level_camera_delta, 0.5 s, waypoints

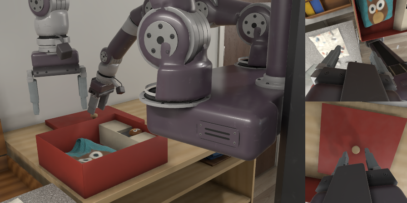R -225 387 1247, -33 93 18, 49 0 87, 52. L -211 217 726, 1 100 0, 95 -1 31, 93. Base. Camera 456, -1 28 96, 100 2 0

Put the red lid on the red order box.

R489531506500500501496 L500500500 B500500500
